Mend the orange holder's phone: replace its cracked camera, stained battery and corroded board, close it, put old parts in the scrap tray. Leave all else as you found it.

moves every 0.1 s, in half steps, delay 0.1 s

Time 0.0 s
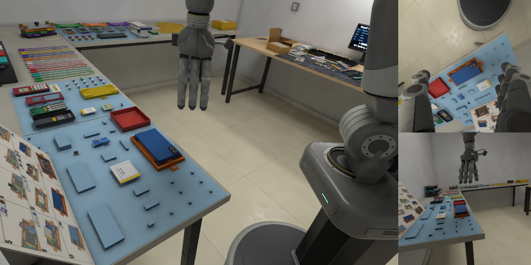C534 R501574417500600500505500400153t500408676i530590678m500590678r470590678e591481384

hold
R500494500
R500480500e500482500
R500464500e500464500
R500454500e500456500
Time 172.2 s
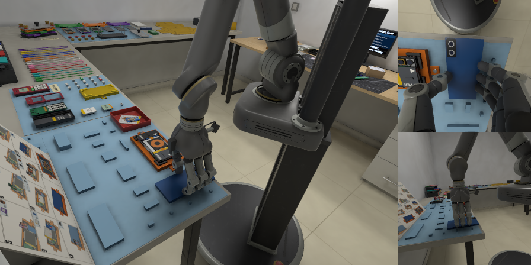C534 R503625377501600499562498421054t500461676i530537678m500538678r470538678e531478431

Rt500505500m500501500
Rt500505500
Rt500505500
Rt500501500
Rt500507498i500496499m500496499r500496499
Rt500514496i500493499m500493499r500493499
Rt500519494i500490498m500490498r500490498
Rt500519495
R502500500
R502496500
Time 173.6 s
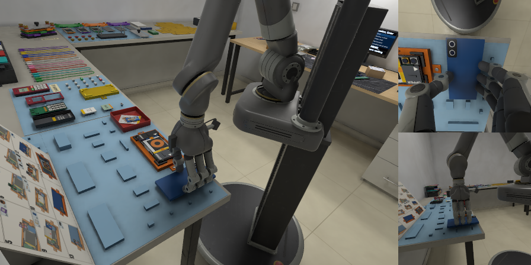C534 R503621377501600499562499421052t500463676i530538678m500538678r470539678e533476433

R500488500
hold
hold
R493484509
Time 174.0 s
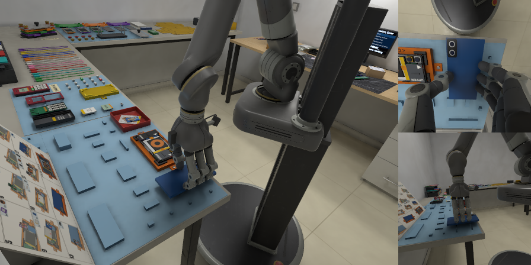C534 R503620377501600499562498422052t500463676i530538678m500538678r470539678e534475434

R485468520500506500500
R475472533500534500500
R468484542500564500500
R459494551500580500500
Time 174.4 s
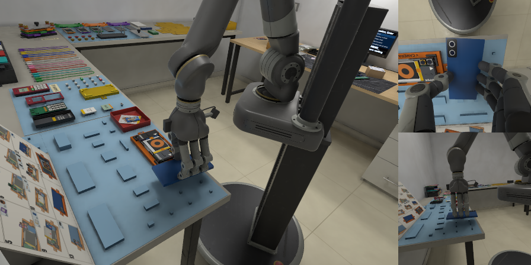C534 R498615384501600498540498409052t500463676i530538678m500538678r470539678e538473438

R453498560500582500500
R450500566500582500500
R448500565500582500500
R449500563502580500500
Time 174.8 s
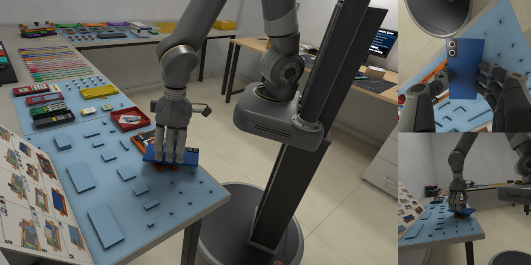C534 R488614398500600498478498402052t500463676i530538678m500538678r470539678e539472441

R451500562502580500500
R456502556502580502500
R463506547500574502500
R473514535500548500500
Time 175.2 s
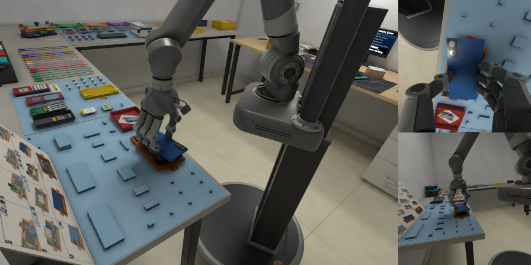C534 R478615410499600498427498432052t500463676i530538678m500538678r470539678e538473442

R480520525502520500500
R488520514
R497516504
R500512500
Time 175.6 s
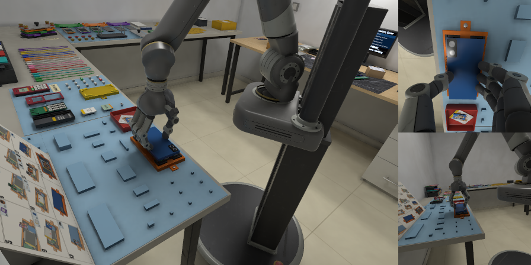C534 R475619414499600499421498439052t500463676i530538678m500538678r470539678e534474441

R500510500
R500508500
R500510500
R500514500
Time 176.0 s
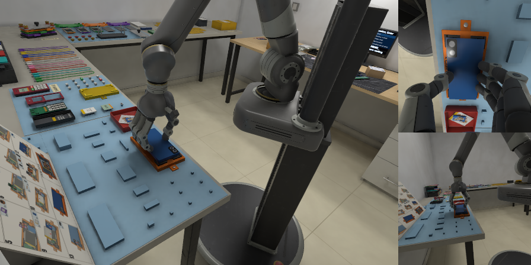C534 R475620413499600499421498439052t500463676i530538678m500538678r470539678e533475441

R500516500
R500518502
R500520502
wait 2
R500516502t500515496i500494499m500494499r500494499
R500512502t500497500i500507501m500507501r500507501
R500508502t500477501i500522501m500522501r500522501
R500506500t500469500i500526500m500526500r500526500
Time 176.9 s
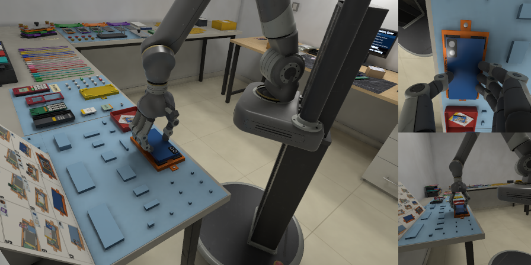C534 R476620413499600499421498439054t500463675i530539678m500540678r470540678e533475441

R500504500500500500500t500465499i500524499m500523499r500522499
R505504505t500467498i500511499m500511499r500510499
R502494502t500488499i500504500m500504500
R500488500t500499500
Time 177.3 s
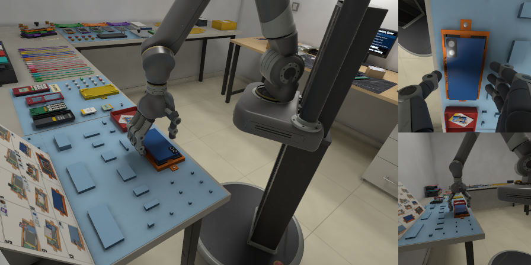C534 R475621414498600499421498439115t500428675i530566678m500566678r470565678e533475441

R500484500t500505501
R500480500
R502466500
R506452503t500501500
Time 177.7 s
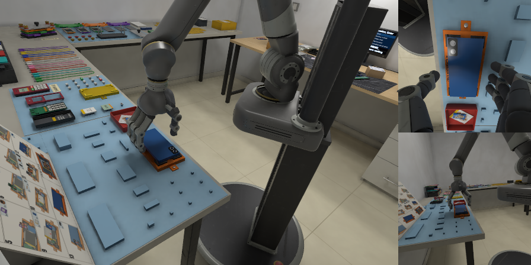C534 R476617414498600499421498439112t500431676i530566678m500566678r470565678e537473442

R514436512t500501500
R525426522
R533430527
R533442527
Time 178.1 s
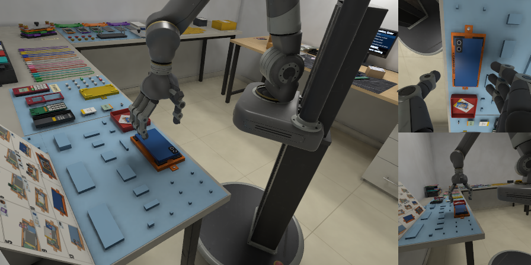C534 R480602417498600499421497439111t500432676i530566678m500566678r470565678e552467446

R524460519
R514478512
R505492507
R502498502
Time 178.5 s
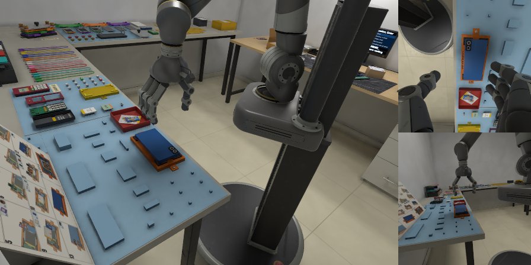C534 R484595420498600499421498439111t500432676i530566678m500566678r470565678e560466447

hold
R500500500
hold
hold
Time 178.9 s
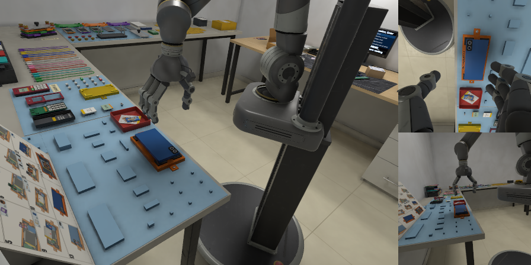C534 R484594420498600499421498439111t500432676i530566678m500566678r470565678e560466447

hold
hold
hold
hold
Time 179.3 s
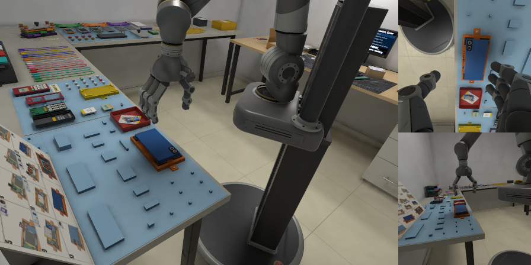C534 R484595420498600499421498439111t500432676i530566678m500566678r470565678e560466447

done
